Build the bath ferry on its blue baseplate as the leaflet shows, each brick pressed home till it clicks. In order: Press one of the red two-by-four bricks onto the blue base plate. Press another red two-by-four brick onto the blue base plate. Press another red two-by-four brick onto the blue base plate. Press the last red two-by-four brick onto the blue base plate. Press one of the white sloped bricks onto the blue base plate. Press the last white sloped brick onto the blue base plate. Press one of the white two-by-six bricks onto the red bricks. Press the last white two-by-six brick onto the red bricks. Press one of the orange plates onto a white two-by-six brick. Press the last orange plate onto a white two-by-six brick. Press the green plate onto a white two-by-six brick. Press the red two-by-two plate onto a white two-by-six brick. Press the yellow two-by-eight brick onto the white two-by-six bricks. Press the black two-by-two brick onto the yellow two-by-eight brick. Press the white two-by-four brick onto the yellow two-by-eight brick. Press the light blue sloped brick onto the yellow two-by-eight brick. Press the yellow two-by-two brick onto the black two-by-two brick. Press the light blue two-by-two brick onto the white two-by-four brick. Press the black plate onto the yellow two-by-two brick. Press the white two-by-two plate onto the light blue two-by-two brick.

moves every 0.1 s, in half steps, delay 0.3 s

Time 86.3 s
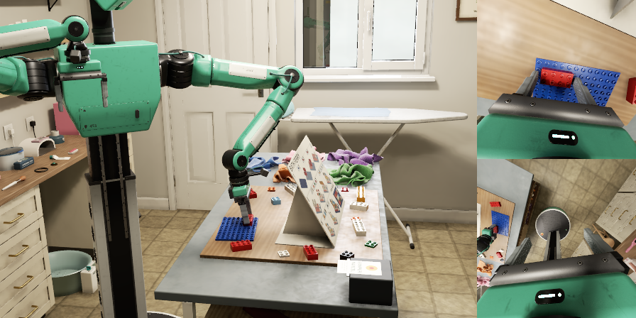C515 R389563635500600501408500462110e301521608 L503677708518598498489499401074e542565761

L481480449502514504500e506500453
L473472420501524506500e506500437
L467464397503534510500
L468460382503542512500
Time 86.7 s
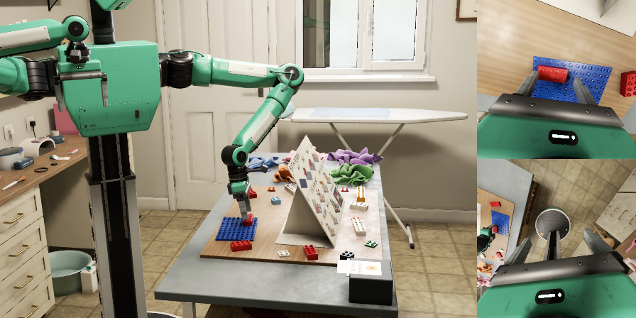C515 R389563635500600501408500462110e301521608 L501673705517599498485500401074e542564761

L473458378505548512500
L483456375507552511500e493480398
L499458376507554513500e489472403
L521462376509554513500
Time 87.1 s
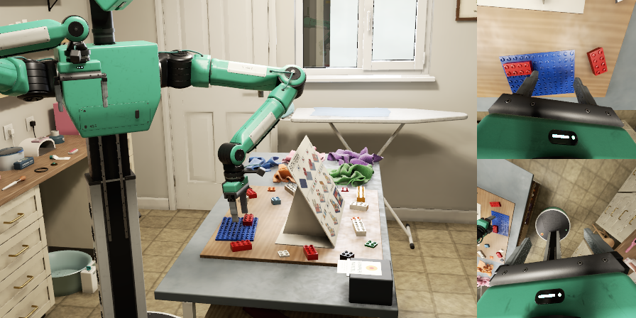C515 R389563635500600501408500462110e301521608 L496666682509600496460500409074e543563746

L548468387511554511500
L576472401511554509500
L600482425511552507500
L615490444511550507500
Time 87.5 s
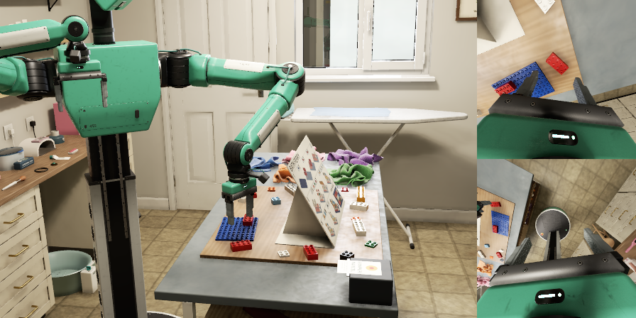C515 R389563635500600501408500462110e301521608 L498658655499600502428500431074e541559726

L626500467510546505500
L629508483510542503500
L623516501508530501500
L604522519504516500500e495512494
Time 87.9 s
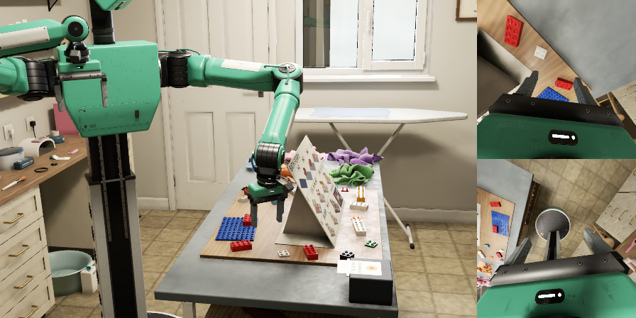C515 R389563635500600501408500462110e301521608 L520655640495599512407500462074e538558716

L575522528
L544518524
L518514517
L505510508
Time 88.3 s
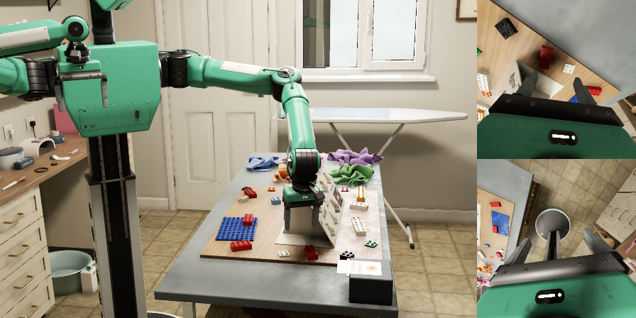C515 R389563635500600501408500462110e301521608 L544659641496598517402499479074e537561713

L498506502
hold
hold
hold
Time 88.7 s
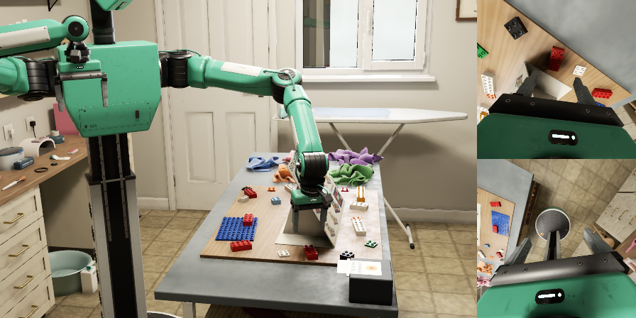C515 R389563635500600501408500462110e301521608 L548662643496598517402500479074e537562714

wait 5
L498496502498502500468
L498502502496502498500
L502524502488506497500
L504550502480510498500
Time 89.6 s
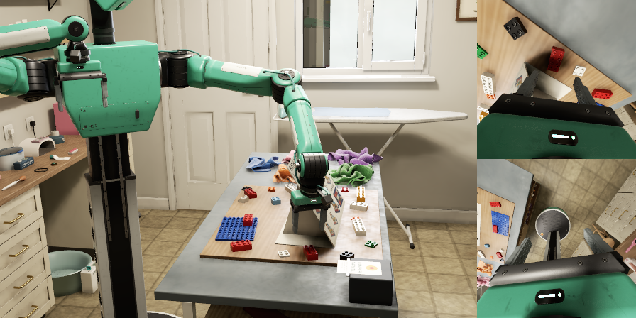C515 R389563635500600501408500462110e301521608 L548662643496598517402500479074e537562714

L504558502478510498500
L502554502482510498500
L500550500488506497500
L498542500
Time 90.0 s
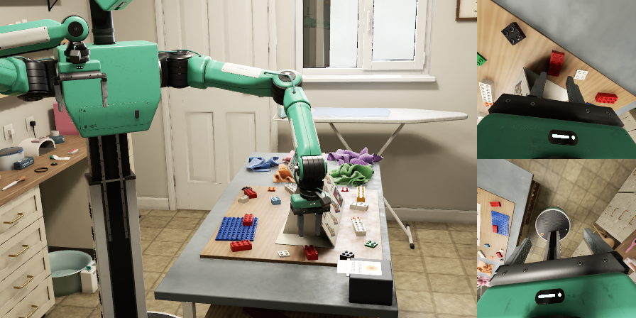C515 R389563635500600501408500462110e301521608 L549668643498600509401500484042e538565717

L496526500
L496512500
L498502502
hold
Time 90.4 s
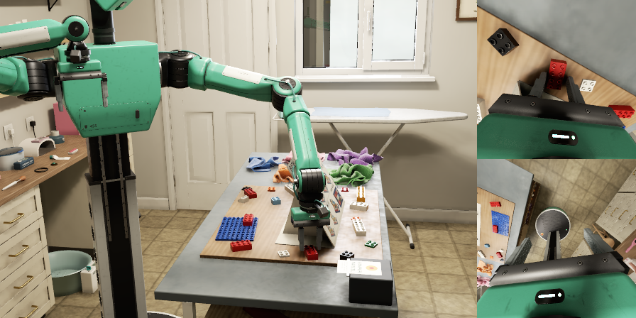C515 R389563635500600501408500462110e301521608 L550679643500600500401500488042e537570718

hold
hold
L498498502500500500479
hold
